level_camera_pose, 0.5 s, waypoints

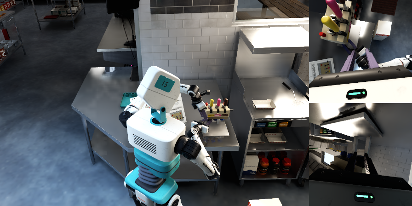R 369 1295 1641, 58 20 79, -81 1 59, 30. L 308 1161 1508, 35 93 13, 34 0 -94, 40. Base. Camera 1397, -2 56 83, 100 4 0
R592824660558520579419501559030 L577790627535593513534500406040 B500500500

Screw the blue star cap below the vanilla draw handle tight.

R593824660518519597402501518023
